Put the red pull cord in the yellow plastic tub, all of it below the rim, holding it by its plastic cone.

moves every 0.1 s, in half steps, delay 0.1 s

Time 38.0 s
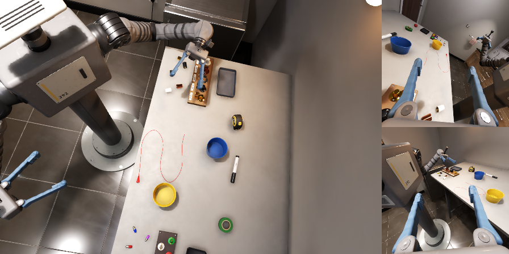C570 R411697275565525572575497433124e329747262 L521718374472521407409464520124e477749466

hold
Le498488513
Le498470532
Le496454547
Le495444552
Le495442552
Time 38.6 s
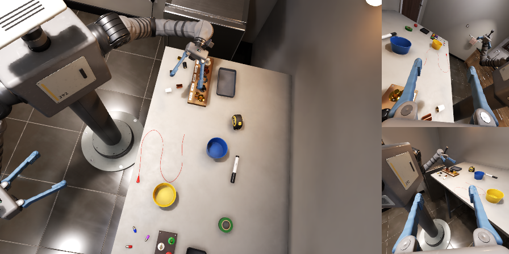C570 R411697275565525572574497433124e329747262 L521718374471521407409464520124e477745470

Le497446543
hold
hold
hold
L499500498
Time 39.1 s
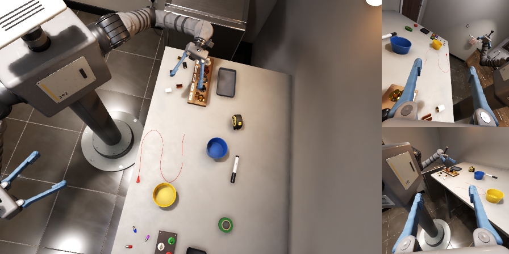C570 R411697275565525572574497433124e329747262 L521718374472521407409464520124e476736478

L495502491
L489504478501500497500
L476506457503502495500
L466508437505502494497
L455514416506504492500
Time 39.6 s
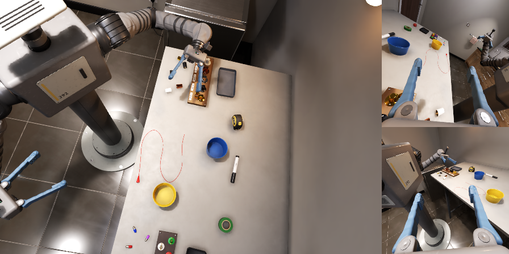C570 R411697275565525572575497433124e329747262 L519719369471523407408465520124e477736478

L447518399508504491489e541490485
L442520390509504489500
L441520386509504489480
L441522386508504487500
L441522386508504487476
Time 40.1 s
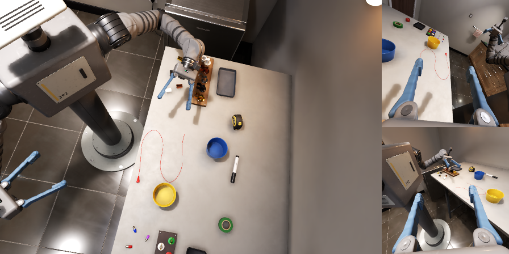C570 R411697275565525572575497433124e329747262 L507723346470531410407471521108e487734474

L444524394508504487500
L448522401507502487490
L453524410507502487500e590450434
L457522415507502489500e570496417
L460524418507502489488e550542398
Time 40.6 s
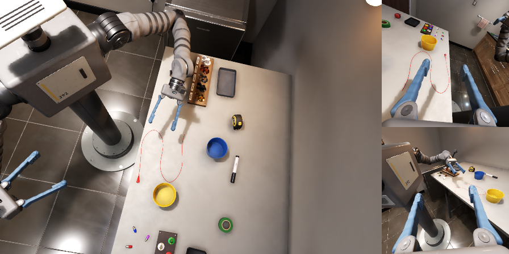C570 R411697275565525572575497434124e329747262 L495728323470539413405478523085e509722463

L457528411508504487500e540568374
L452532400512506484486e535570353
L449536390513506481500
L446542389515506481497
L447548393516506478500
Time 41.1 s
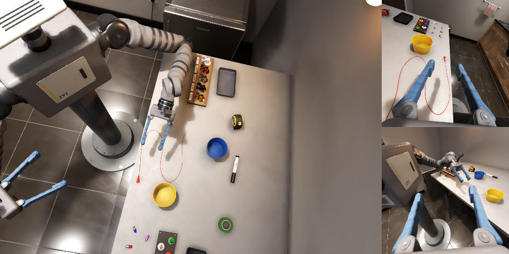C570 R411697275565525572575497434124e329747262 L485735302472549418404487525056e518734435

L451556396518508478500
L458558406516508478500
L467558420515506481500
L478548444510504486500
L487536464506502492500
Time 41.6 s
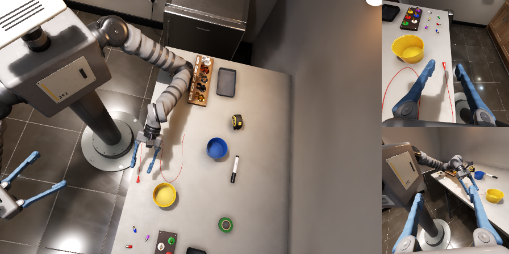C570 R411697275565525572575497433124e329747262 L476747281476563426405498530056e520739403

L495520483
L496510493
hold
hold
hold
Le505494503
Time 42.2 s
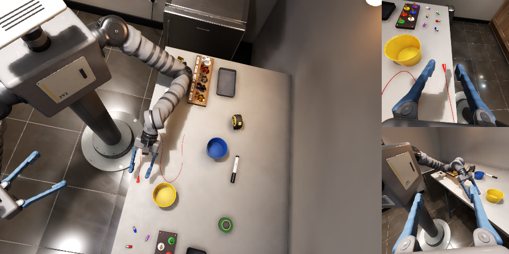C570 R411697275565525572575497433124e329747262 L474751277477564427405500530056e519740397

Le518474505
Le531452505
Le537440505
Le537434505
Le530446503
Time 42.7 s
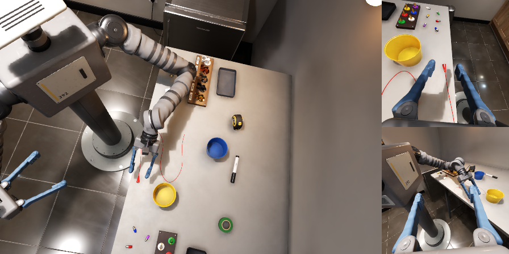C570 R411697275565525572575497433124e329747262 L474751277477564427405500530056e523733397

hold
hold
hold
hold
L498506494
L496514487
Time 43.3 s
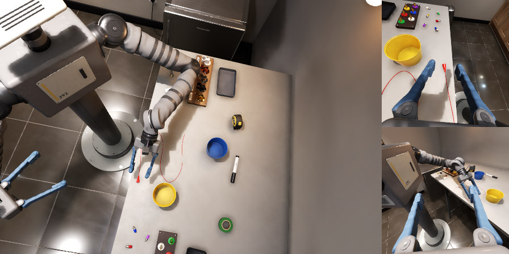C570 R411697275565525572575497433124e329747262 L474751277477564427405500530056e527726398

L492530473
L489544464500502500500
L486550462
L489548466500502500479
L490538476
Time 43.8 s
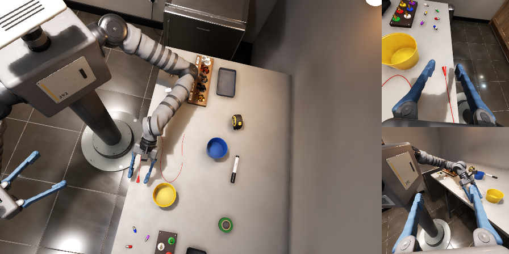C570 R411697275565525572575497433124e329747262 L473758272476564427405500531056e524730393

L495528485
L497520490
L498514494
hold
hold
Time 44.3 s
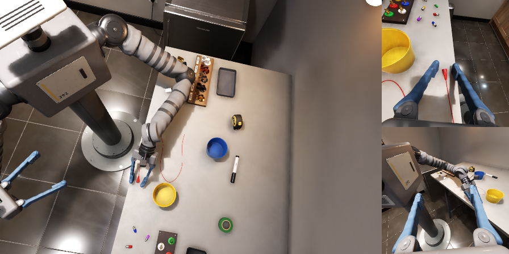C570 R411697275565525572575497433124e329747262 L472764268476564427405500531035e522734391

L499504498500500500490
L499504498500500500490
L499504498500500500485
hold
hold
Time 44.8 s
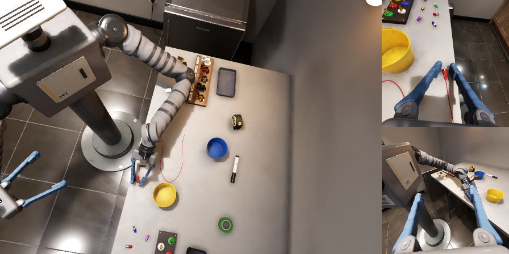C570 R411697275565525572574497433124e329747262 L471764268476564427405500532014e522734390

hold
L500502500500500500496
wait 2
L500492500
L500476500
L502448499
L502422499498500501500
L503396497
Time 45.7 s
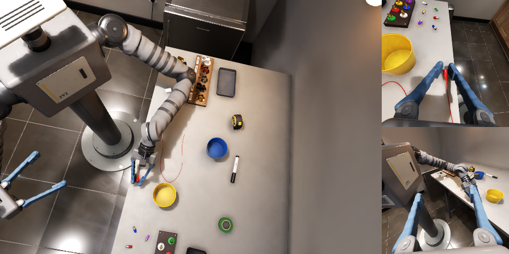C570 R411697275565525572575497433124e329747262 L472759268476564427405500531014e523732390

L507380496497498503500
L511368494494498502500
L515366495492498502500
L519366494490498503500
L523368493490496503500
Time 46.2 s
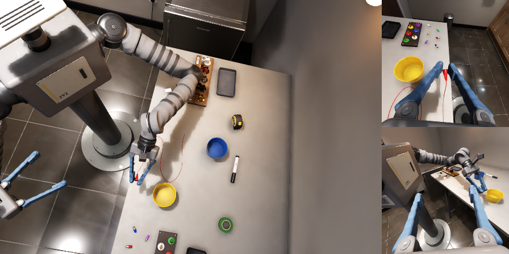C570 R411697275565525572575497433124e329747262 L474732267476561424405500530014e527721386

L524368490490496503500
L528368489492494502500
L528368489494494502500
L530370488494494502500
L532370490496494501500
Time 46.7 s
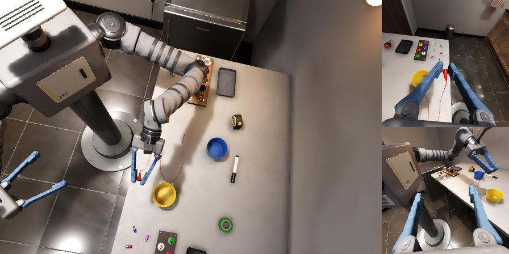C570 R411697275565525572575497433124e329747262 L480702265478556420404500526014e531707382

L534370489496494501500
L534370489498492501500
L534370487498492501500
L534372487500490500500
L536372489500490500500
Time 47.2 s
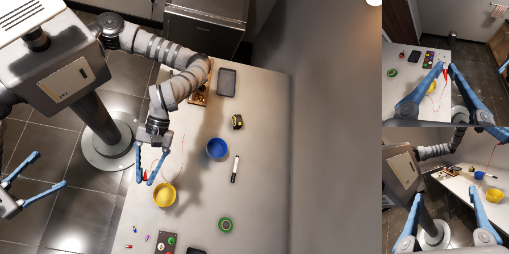C570 R411697275565525572575497433124e329747262 L487674262482554418402499521014e531689376

L536372489499490498500
L534370489497492499500
L534370489497492499500
L532370490498490501500
L532370490494490500500
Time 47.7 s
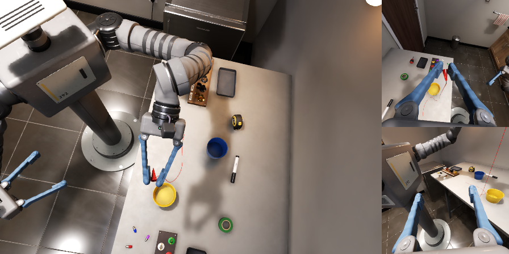C570 R411697275565525572575497433124e329747262 L495645260487555417401500515014e527668372

L528368489490490501500
L528368489480492502500
L524366490473492502500
L524364490467492502500
L520362491465492503500
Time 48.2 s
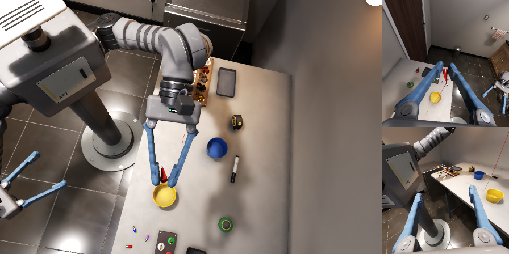C570 R411697275565525572575497433124e329747262 L501616258492545411400500509014e520651369

L517362493463492503500e479476486
L513364496461492502500
L510368497463492501500
L506374498465494501500
L504386499467496502500
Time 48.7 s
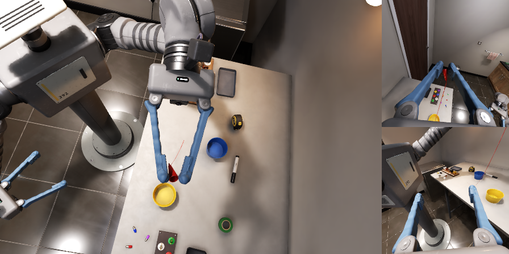C570 R411697275565525572575497433124e329747262 L504586256496520402400500504014e515644366

L501402497471496501500
L502414499473496502500
L500420500475498501500
L500422500475498501500
L502422499477498499500
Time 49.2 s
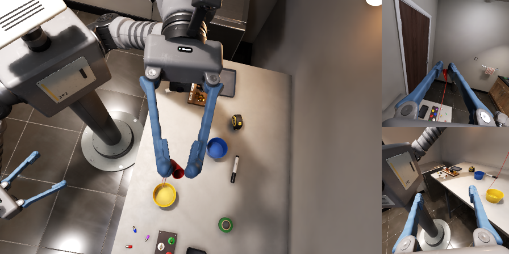C570 R411697275565525572575497433124e329747262 L504565256498499400400499502014e509638363

L500424500477498499500
L500422500477500501500
L500424500479500500500
L502428499482500502500
L500438500485498500500
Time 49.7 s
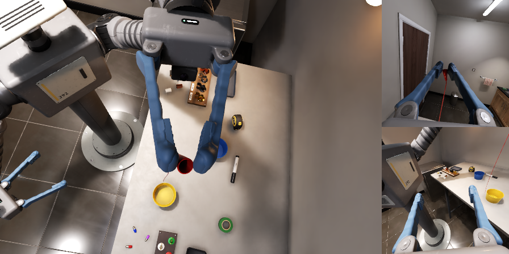C570 R411697275565525572575497433124e329747262 L505548256498483401400500502014e503633360

L500456500490498501500
L499484498494498500500
L499510496
L500536494
L500552492e543554489
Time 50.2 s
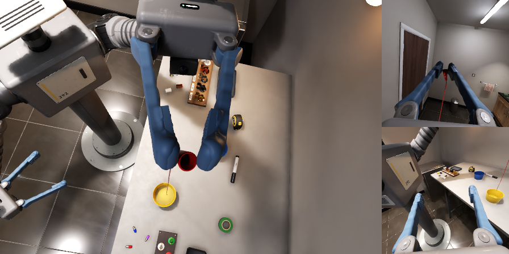C570 R411697275565525572575497433124e329747262 L504542256499477403400500501014e499630359

L498552492500502500500
L498544492
L498526494
L499512498
hold
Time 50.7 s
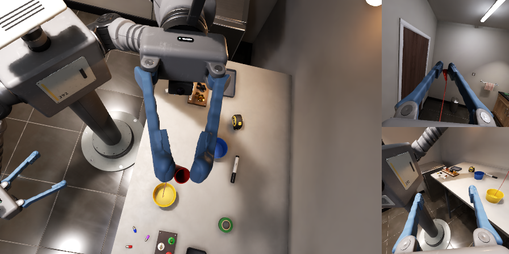C570 R411697275565525572574497433124e329747262 L504552254499477403400500501014e506640358

hold
hold
hold
hold
hold
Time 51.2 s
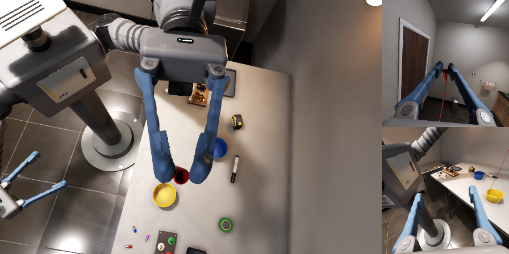C570 R411697275565525572575497433124e329747262 L504552254498477403400500502014e507640358

hold
hold
hold
hold
hold
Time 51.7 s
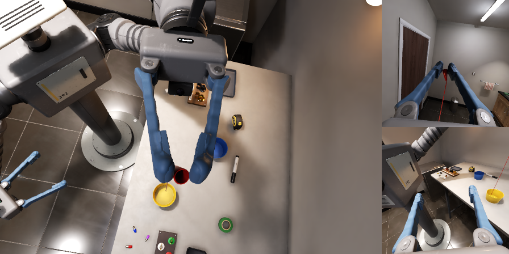C570 R411697275565525572575497433124e329747262 L504552254498477403400500502014e507640358

hold
hold
hold
hold
hold
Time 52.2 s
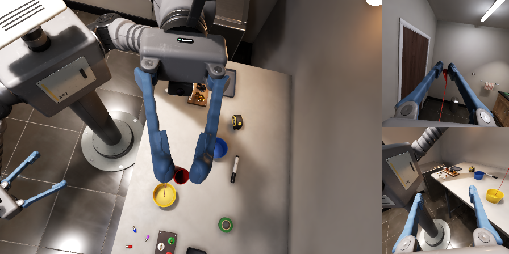C570 R411697275565525572575497433124e329747262 L504552254498477403400500502014e506640358

hold
hold
hold
hold
hold
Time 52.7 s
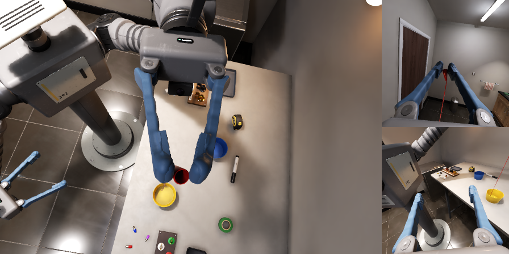C570 R411697275565525572575497433124e329747262 L504552254498477403400500502014e506640358

hold
hold
hold
hold
hold
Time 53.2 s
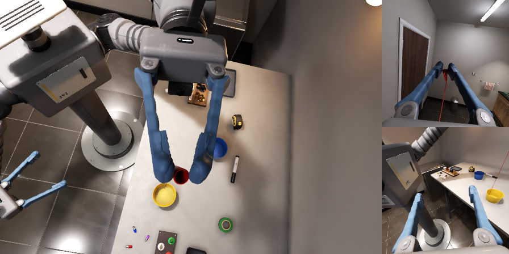C570 R411697275565525572575497433124e329747262 L504552254498477403400500502014e506640358

hold
hold
hold
hold
hold
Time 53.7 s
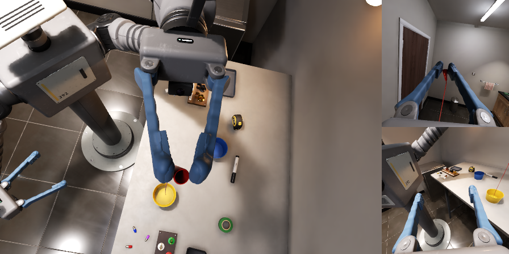C570 R411697275565525572575497433124e329747262 L504552254498477403400500502014e506640358

hold
hold
hold
hold
hold
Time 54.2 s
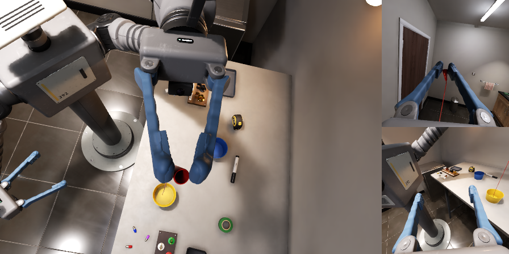C570 R411697275565525572575497433124e329747262 L504552254498477403400500502014e506640358

hold
hold
hold
hold
L499512498502500499500
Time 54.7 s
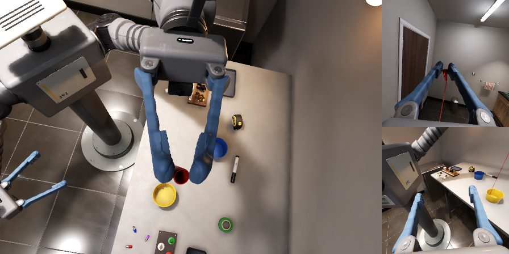C570 R411697275565525572575497433124e329747262 L504552254498477403400500502014e506640358

L499526498504500501500
L498554494513502500500
L496578489519502500500
L496606480529504497500
L493624477535504497500
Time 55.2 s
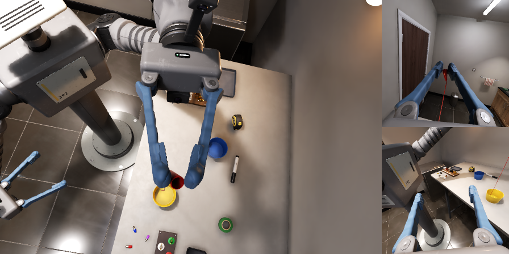C570 R411697275565525572574497433124e329747262 L504562253498485401400500502014e510643359

L492634475539504498500
L491636478539504498500
L494638481539504498500
L498638486537504499500
L499638490537502499500e516528505
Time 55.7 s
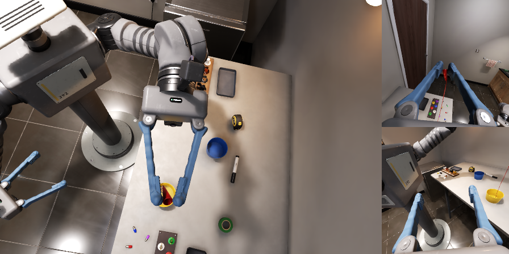C570 R411697275565525572574497433124e329747262 L502591248496512401400500505014e515650361

L499638490539502498500
L497638490539502498500
L498638492539502498500
L500638494537502497500
L500638494535502497500
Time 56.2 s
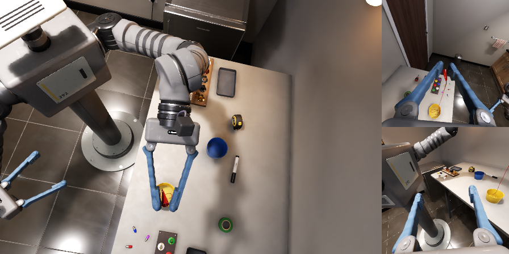C570 R411697275565525572574497433124e329747262 L502622246495540408400500506014e519656362

L498638494531502499500
L498638494527502498500
L499636496518502498500e521564502
L499634498
L499634498
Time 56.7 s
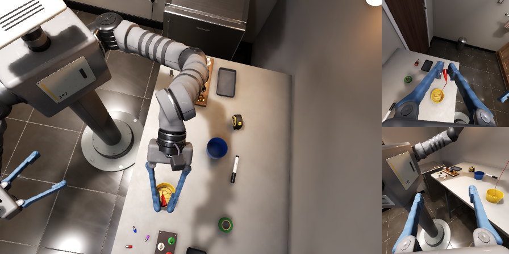C570 R411697275565525572574497433124e329747262 L502652245494557418400500507014e522664363

L499634498
L499634498503500501500
L499634498504500501500
L499634498508500500500
L499636496515500500500
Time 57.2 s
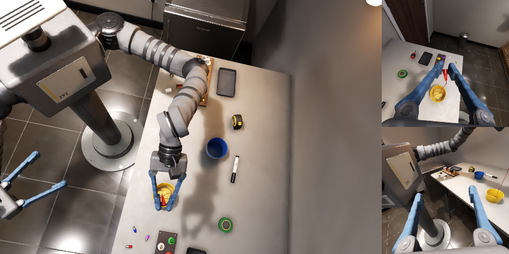C570 R411697275565525572574497433124e329747262 L502682244494558419400500507014e527683366

L501636496523500499500
L501636496529500497500
L499636498535500497500
L499638503537500497500
L499636509537500497500e482522470
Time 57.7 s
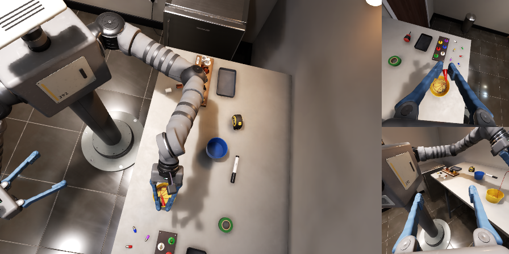C570 R411697275565525572575497433124e329747262 L501712244495573432400500507014e526692365

L500634513534500496500
L500620513527500498500
L501604510518500498500
L502576506510500499500
L501552502
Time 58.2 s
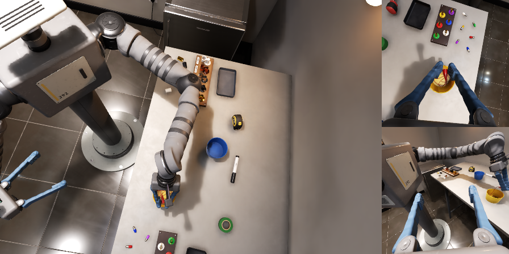C570 R411697275565525572575497433124e329747262 L501739246496586449400499507014e523698360

L500526500502500499500
hold
hold
hold
L500500500
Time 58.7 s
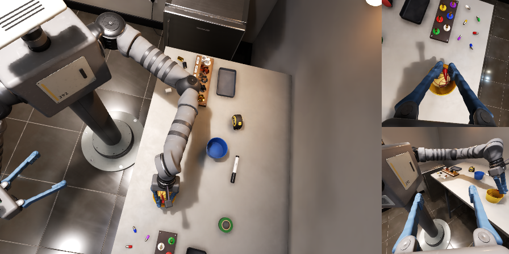C570 R411697275565525572574497433124e329747262 L502744246496586450400500507014e522701359

hold
hold
hold
hold
hold
L502506508502500499500
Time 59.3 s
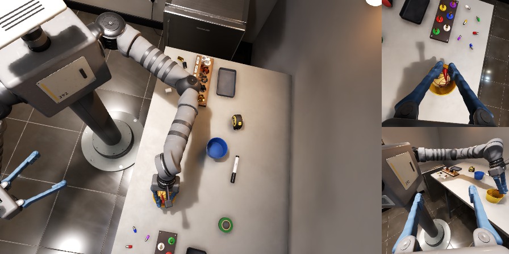C570 R411697275565525572575497433124e329747262 L501744246496586450400500507014e522701359

L503514516506500498500
L505530528512500498500
L504546534518500498500
L504558532520502498500
L503564522518502498500
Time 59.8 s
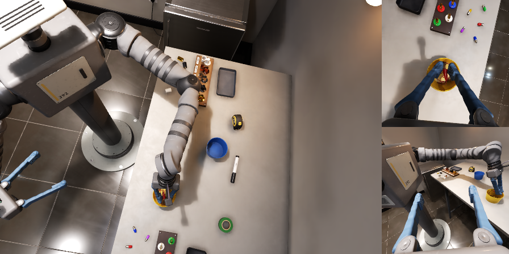C570 R411697275565525572574497433124e329747262 L502750251497590456400500507014e522701360

L500560513
L501552504
L501538502
L500528500
L500516500
